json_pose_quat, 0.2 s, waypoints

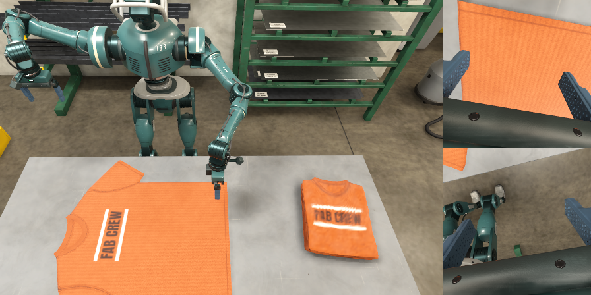R 331 -385 1183, 0 0 -100, 0 -100 0, 110. L 607 296 961, 8 1 -100, 100 -5 8, 110. Base. Camera 1212 263 1974, -62 4 -79, 3 100 3
{"right": {"position": [0.331, -0.385, 1.183], "rotation": [0.000, -1.000, 0.000, 0.000], "gripper": 0.110}, "left": {"position": [0.607, 0.296, 0.961], "rotation": [0.026, 0.724, 0.689, 0.032], "gripper": 0.110}, "base": [0.000, 0.000, 0.000]}

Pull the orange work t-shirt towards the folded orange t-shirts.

{"right": {"position": [0.332, -0.385, 1.183]}, "left": {"position": [0.598, 0.303, 0.963], "rotation": [0.008, 0.710, 0.704, 0.007]}}
